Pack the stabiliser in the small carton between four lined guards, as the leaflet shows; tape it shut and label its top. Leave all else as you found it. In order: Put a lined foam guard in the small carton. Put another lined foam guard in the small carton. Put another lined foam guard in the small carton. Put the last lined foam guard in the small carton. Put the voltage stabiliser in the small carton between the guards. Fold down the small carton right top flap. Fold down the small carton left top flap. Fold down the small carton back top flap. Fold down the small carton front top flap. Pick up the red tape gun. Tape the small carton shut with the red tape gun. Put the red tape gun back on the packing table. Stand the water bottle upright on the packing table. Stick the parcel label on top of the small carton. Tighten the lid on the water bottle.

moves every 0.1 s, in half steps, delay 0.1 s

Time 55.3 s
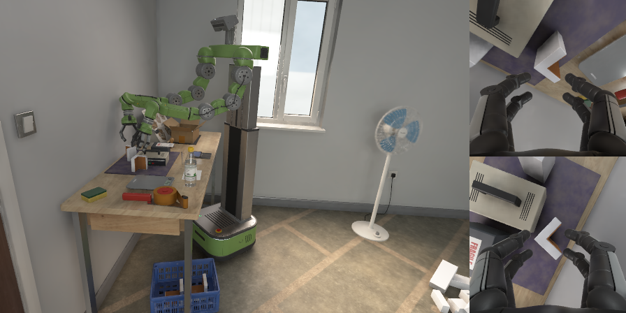C519 R340633675512596476410500456053t518465647i518534647m482534647r482465647e398575732 L366634633469591473567501425053t518535647i518466647m482466647r482535647e460581672

R504512486531500515500 L498550496
R504552493518500509500 L501554498
R503570499 L503550502
R503568502502500501500 L503542502
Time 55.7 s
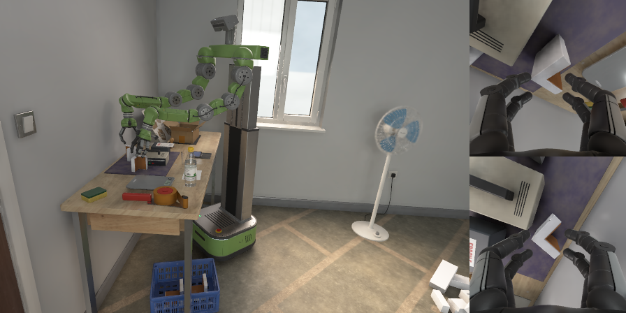C519 R340639673505599491410500456053t518465647i518534647m482534647r482465647e399573726 L365644632470592474567501425053t518535647i518466647m482466647r482535647e459582671

R502554504 L502534504
R503538502 L503526502
R503520502 L504516500
R504506500
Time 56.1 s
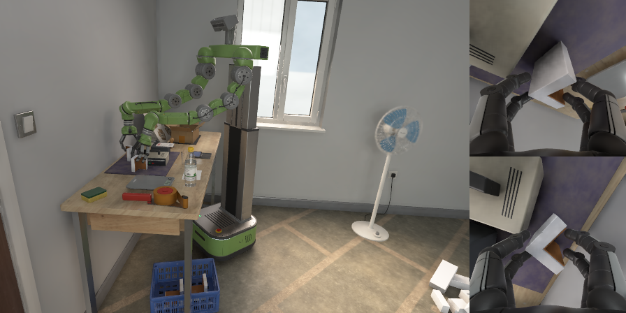C519 R340650674505599491410501456053t518465647i518534647m482534647r482465647e398576725 L365651633469591473566501425053t518535647i518466647m482466647r482535647e458583671

hold
hold
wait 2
R503498502 L502498501
hold
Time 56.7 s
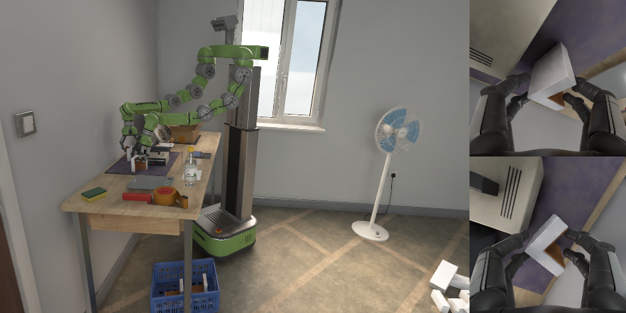C519 R340650673505599491410500456053t518465647i518534647m482534647r482465647e398576725 L365651633469591473566501425053t518535647i518466647m482466647r482535647e458583671

L503498502
L503498502
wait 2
Rt500505500i500495500m500495500r500505500 Lt500494500i500505500m500505500r500495500
hold
Rt500505500i500495500m500495500r500505500 Lt500494500i500505500m500505500r500495500
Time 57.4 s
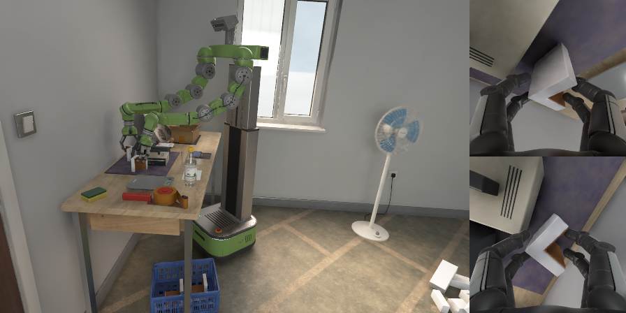C519 R340650674505599491410500456049t518468647i518532647m482532647r482467647e398576726 L365651633469591473566501425048t518532647i518468647m482467647r482533647e458583672

Rt500505500i500495500m500495500r500505500 Lt500494500i500505500m500506500r500494500
Rt500505500i500495500m500495500r500505500 Lt500494500i500506500m500506500r500494500
Rt500505500i500495500m500495500r500505500 Lt500494500i500506500m500506500r500494500
Rt500505500i500495500m500495500r500505500 Lt500497500i500501500m500506500r500494500
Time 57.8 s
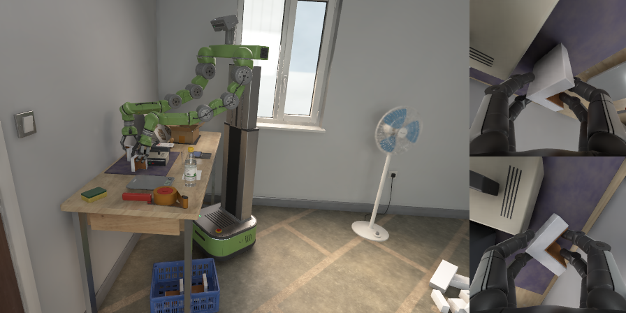C519 R340650673505599491410500456037t518474647i518527647m482527647r482473647e398576726 L365651633469591473566501425036t518524647i518473647m482474647r482527647e458583672

Rt500505500i500495500m500499500r500501500 Lt500500499m500506500r500500499
Rt500502499i500497499m500497499r500503499 Lt500496498i500507498m500505498r500494498
R502498501t500504498i500492497m500491497r500508497 Lt500492498i500513497m500509497r500489497
Rt500508497i500487496m500486496r500514496 Lt500492498i500512497r500488497
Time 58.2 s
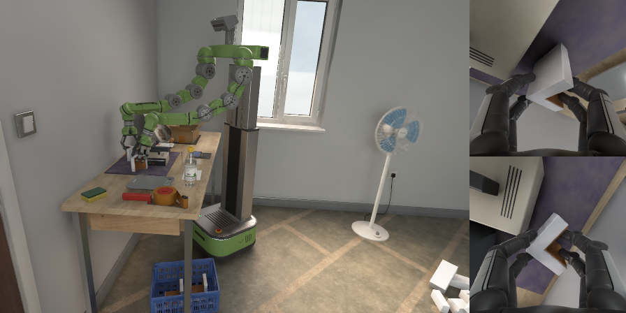C519 R340650673505599491410500456033t518477647i518525647m482525647r482474647e398576726 L365651633469591474566501425034t518523646i518474647m482477647r482526647e458583672

Rt500509497i500486496m500486496r500514496 Lm500509497
R503484502 L503484499
R503464502 L504462500
R503438502 L503436502
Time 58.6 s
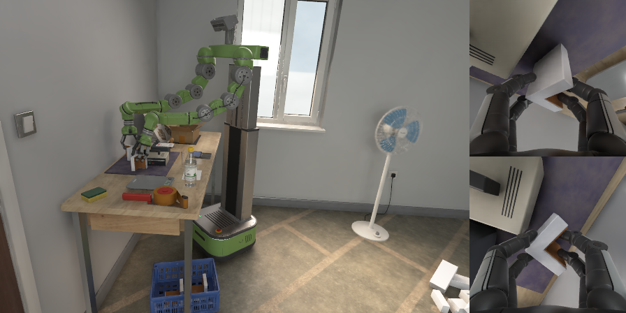C519 R340648673505599491410500456030t519477646i518523646m482523646r482476646e398576726 L365649633469591473566501425032t518522646i518474647m482477647r482525647e459583672

R504416500 L502414501
R513402501500494500500 L511398493501496503500t501492498i500513497m500511497r500488497
R529396502499484502500 L530388483501488506500i500514496m500512496r500487496
R552408504498470503500e528500508 L555396469502480511500t501491497i500515496m500513496r500486496
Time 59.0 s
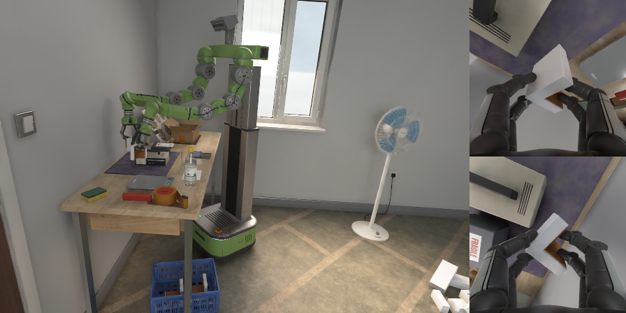C519 R342628674504599490412499452030t519477646i518523646m482523646r482476646e401572727 L368628631468591473569502428031t518521647i518475647m482477646r482524646e462580672

R577432506497456505500 L579410453505472518500
R592452508496448507500 L595424444507466523500
R597458507496444507500 L598428442507462523500
R596456506496444507500 L598430442507462523500e560516495
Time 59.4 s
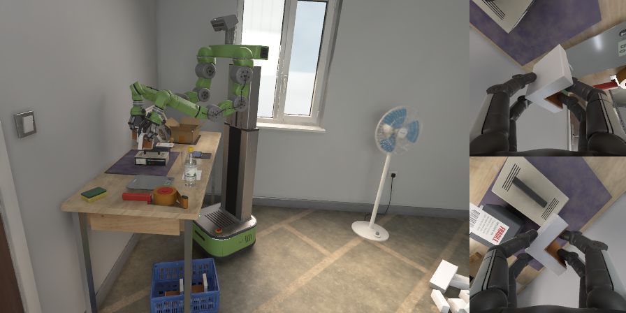C519 R359616675502599487434492425030t519477646i518523646m482523646r482476646e413576732 L385611621461586468582517445031t518521646i518475647m482477646r482524646e476583671

R595458508497442508500 L596430442508464524500
R590462507497444508500e554488527 L589434445508466524500e529506495
R586462507498448506500 L581440450508470521500
R574466506498456506500 L571452459507476519500
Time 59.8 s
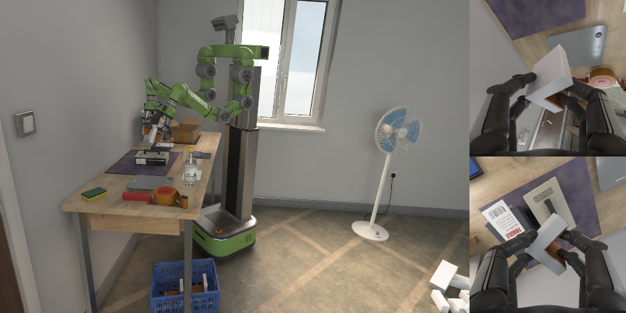C519 R375608676500599485464486408030t519477646i518523646m482523646r482476646e423576737 L401598611455582464588532465031t518521646i518475647m482477646r482524646e484585670

R560474507498466503500 L554462470505482515500
R537484505499478502500 L531474481502490508500t500493498i500512497m500511497r500489497
R518494502 L511490493501496503500t500495498i500510497m500509497r500491498
R504500500501496498500
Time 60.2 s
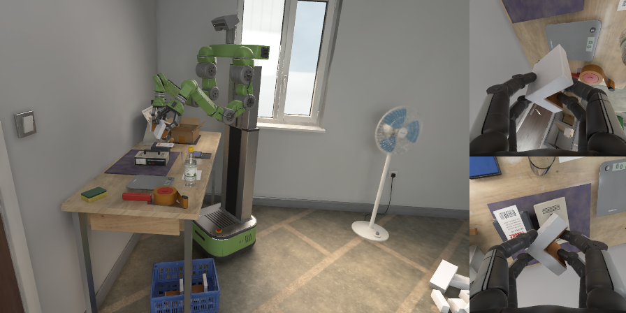C519 R386603677500599484485484402030t519477646i518523646m482523646r482476646e430575741 L411591605452579461588541475031t518521646i518475647m482477646r482524646e490585670

Li500511497
Lt501494498
hold
hold
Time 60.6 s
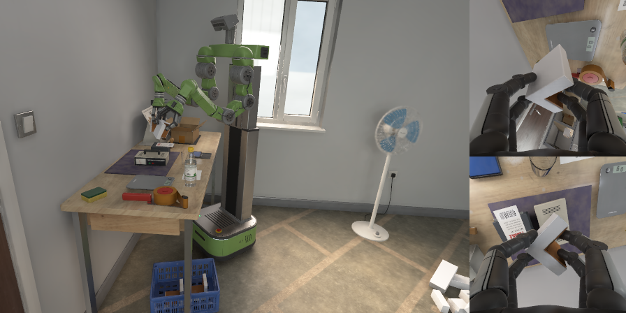C519 R386603677501599484486485402030t519477646i518523646m482523646r482476646e430574741 L410592605452579461588541476031t518522646i518475646m482477646r482525646e490585670

L505496503
R502500504
hold
hold
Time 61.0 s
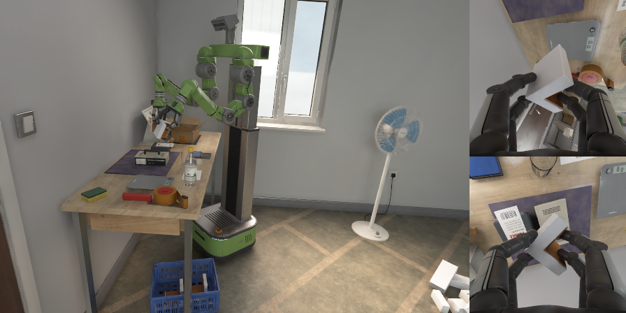C519 R386603677501599484486485402030t519477646i518523646m482523646r482476646e430574741 L411591605452579461588541476031t518522646i518475646m482477646r482525646e490585670

hold
B498499497
B493494489
B485488476
L501496510 B477482463
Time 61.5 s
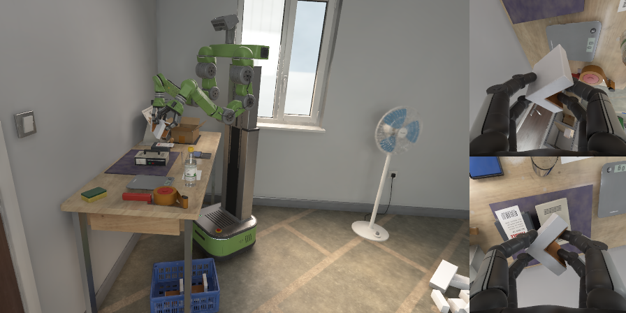C519 R386604679501599485485485402030t519477646i518523646m482523646r482476646e431574743 L410592606452579462587541475031t518522646i518475646m482477646r482525646e490585671

R500496514 B469476451
B463471442
B457468434
L503498502500498500500 B453466427
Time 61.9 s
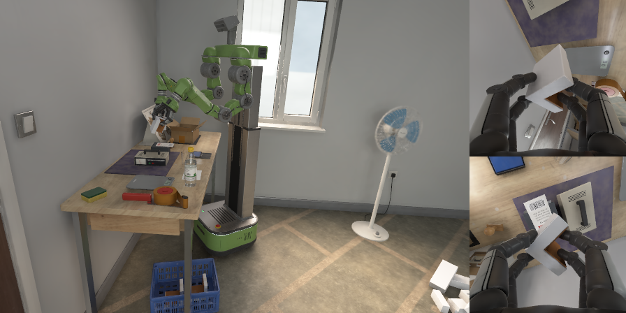C519 R382604716498599485470485406030t519477646i518523646m482523646r482476646e438574776 L394591640446579470582541461031t518522646i518475646m482477646r482525646e483585694

L504498498 B450464422
B449463421
B449464421
B450465423
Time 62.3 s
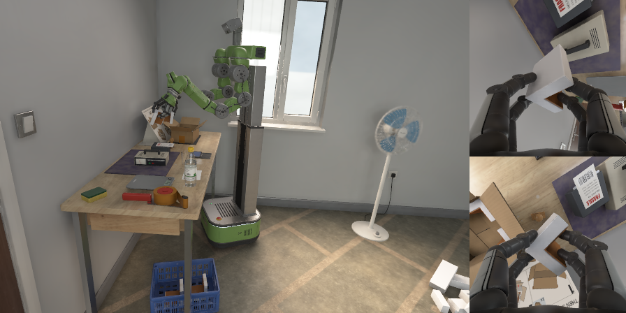C519 R386603760495599485452485414030t519477646i518523646m482523646r482476646e451574804 L383591683442579481574541446031t518522646i518475646m482477646r482525646e481585715

B453466428
B458469435
B465473444
B471478454
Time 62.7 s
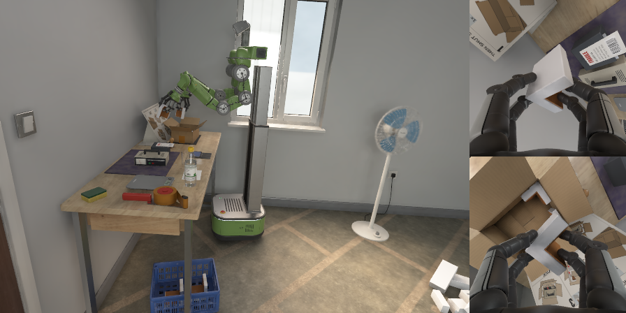C519 R401603806492599486435484426030t519477646i518523646m482523646r482476646e472574835 L382591732439579493561541432031t518522646i518475646m482477646r482525646e483585742

L498504492 B478483465
B486489478
B495495491
hold
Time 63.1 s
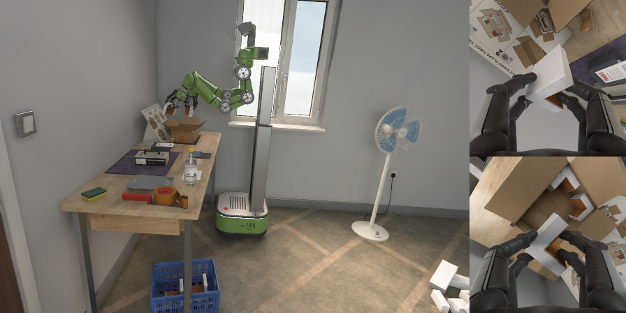C519 R412603828490599487427484433030t519477646i518523646m482523646r482476646e486574848 L385591756438579500553541426031t518522646i518475646m482477646r482525646e487585755

hold
hold
Ri501488496m501488496r501512497
hold
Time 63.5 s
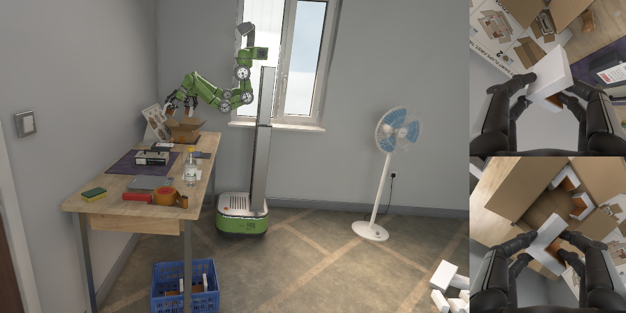C519 R411604827491599488427485434030t519477646i518523646m482523646r482476646e486574849 L384592756439579500553541426031t518522646i518475646m482477646r482525646e487585756

hold
hold
Ri501488497m501488497r501513497
hold
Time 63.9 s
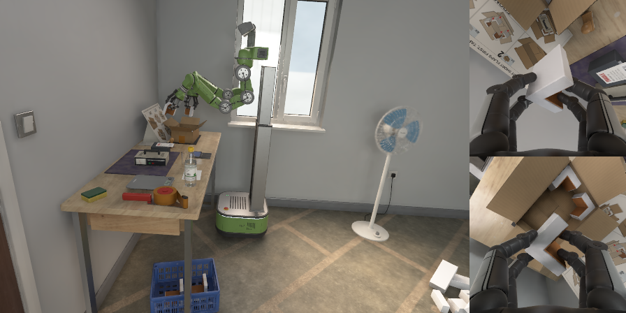C519 R412603828491599487427485434030t519477646i518523646m482523646r482476646e486574849 L385591756438579500553541426031t518522646i518475646m482477646r482525646e487585756

Ri501488497m501488497r501513497
R504512498500500496500i501488496m501488496r501513496 Le491510499
R506534494503500488500i501488496m501488496r501512496
R505562492506502483500i501488496m501488496r501512496e484498492 Le494506501
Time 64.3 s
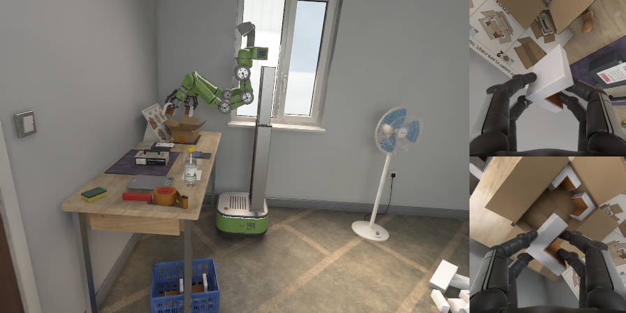C519 R412604827492599488427486434030t519477646i518523646m482523646r482476646e486575849 L384591756438579500553541426031t518522646i518475646m482477646r482525646e486586756

R504582490507502478500i501488497m501488497r501512497e479500492
R503598492505502482500i501488497m501488497r501512497
R503602495i501488497m501488497r501512497
R504596498501500498500i501488496m501488496r501512496
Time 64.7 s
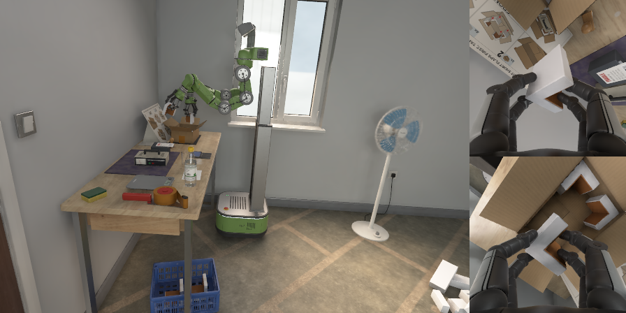C519 R412621826506599492425499434030t519477646i518523646m482523646r482476646e482576847 L384591756438579500553541426031t518522646i518475646m482477646r482525646e486587756

R504588500i501488496m501488496r501513496
R503574502i501488496m501488496r501513496
R503556502i501488497m501488497r501512497
R502542501i501488497m502488497r502512497
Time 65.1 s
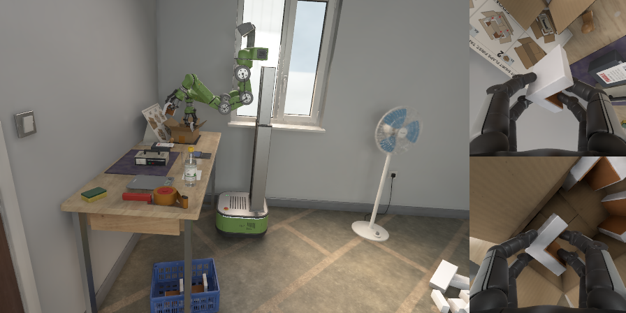C519 R413641826508599492425501434030t519477646i518523646m482523646r482476646e483586847 L385591756438579500553541426031t518522646i518475646m482477646r482525646e486587756

R500534500i502488497m502488497r502512497
R502526501i502488496m502488496r502512496
Ri502488497m502488496r502512497
Ri502488497m502488496r502513497
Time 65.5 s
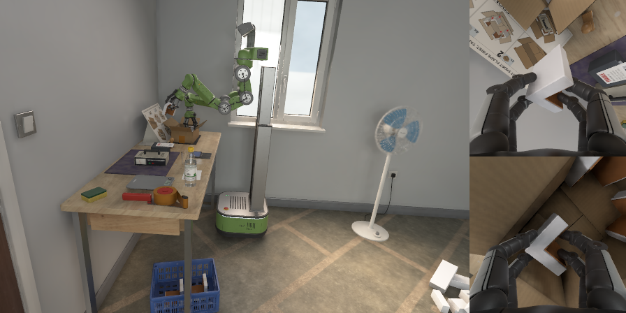C519 R413647826508599492425501434030t519477646i518523646m482523646r482476646e483588847 L384591756439579500553541426031t518522646i518475646m482477646r482525646e486587756

Ri502488496m502488496r502512496
Ri502488496m502488496r502513496
Ri502488496m502488496r502513496
Ri502488496m502488496r502512496
R500500500i502488497m502488497r502512497
Ri502488497m502488497r502512497
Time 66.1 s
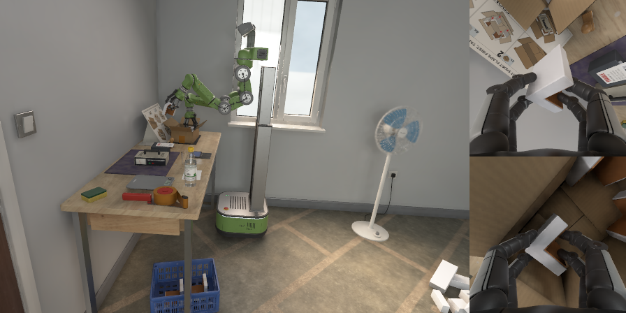C519 R413648826507599492425500434030t519477646i518523646m482523646r482476646e484588847 L384591756438579500553541426031t518522646i518475646m482477646r482525646e486587756

R500498500i502488497m502488497r502512497
Ri502488497m502488496r502513497
Ri502488497m502488496r502513497
Rt499506498i501491497m501491497r501510497
Rt500502499i500497499m500497499r500503499
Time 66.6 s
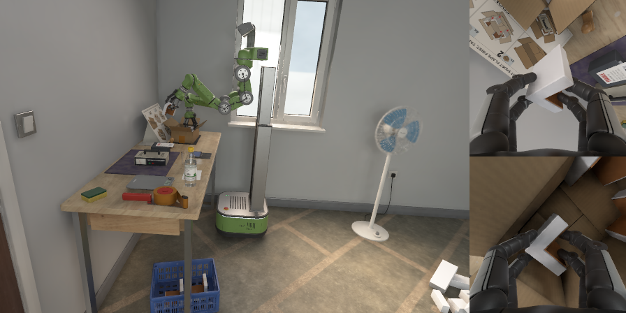C519 R412648825507599492425500434030t519477646i518523646m482524646r482476646e483588847 L385591756438579500553541426031t518522646i518475646m482477646r482525646e486587756

R502498501t500499500i500501500m500501500r500499500
R502496501t500499500i500501500m500501500r500499500
R502492501t500498500i500502500m500502500r500498500
R502474501t500498500i500502500m500502500r500498500
R499456497t500496500i500504500m500504500r500496500
